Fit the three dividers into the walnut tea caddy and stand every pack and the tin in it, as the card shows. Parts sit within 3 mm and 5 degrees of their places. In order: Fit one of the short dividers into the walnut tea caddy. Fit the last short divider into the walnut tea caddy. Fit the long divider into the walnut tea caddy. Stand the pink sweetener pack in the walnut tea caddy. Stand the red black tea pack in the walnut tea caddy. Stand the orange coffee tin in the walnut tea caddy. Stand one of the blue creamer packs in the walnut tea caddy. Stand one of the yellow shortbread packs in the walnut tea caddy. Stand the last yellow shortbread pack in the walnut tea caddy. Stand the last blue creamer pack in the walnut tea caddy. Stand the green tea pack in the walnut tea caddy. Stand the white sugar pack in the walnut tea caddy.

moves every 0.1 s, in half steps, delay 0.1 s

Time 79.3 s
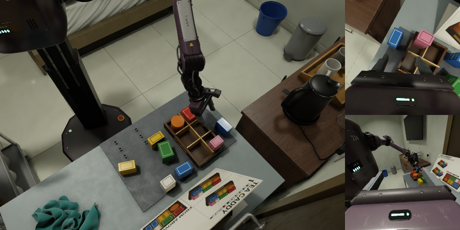C561 R376631347592507537537511408110e253601374 L546721371540588476448500415077e506610445

L562502501508534509500
L551506501508530507500
L535512501505522505500
L519512502503512503500
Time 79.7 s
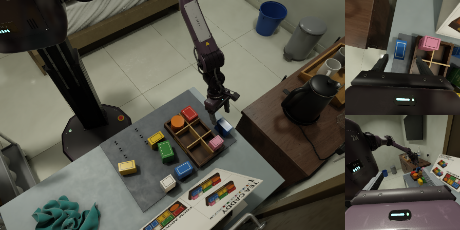C561 R377631347592507537536511408110e253601374 L559722372527592472428500431077e506611440

L505504503
L498498502500502498500
hold
hold
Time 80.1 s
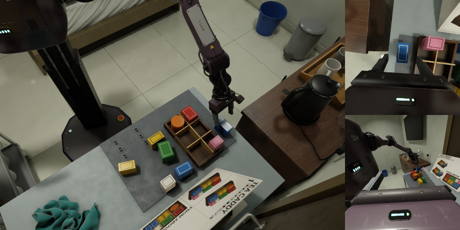C561 R377631347592507537536511408110e253601374 L562724372524593472424500436077e507612436

L501512496500498500481
L506528491
L510540488500500500500
L509542486
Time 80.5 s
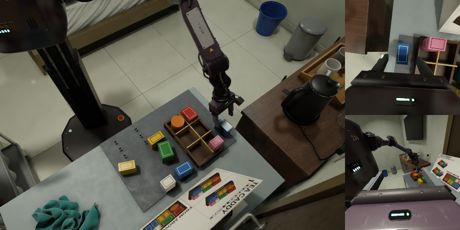C561 R376631347592507537536511408110e253601374 L563727371524593472424500435077e507613433

L506534489
L503520495
L500506498
hold
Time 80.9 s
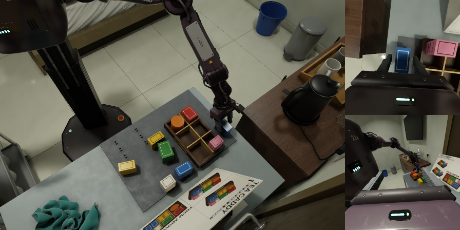C561 R377631347592507537536511408110e253601374 L565735368524593472424500435058e506618425

hold
hold
hold
hold
hold
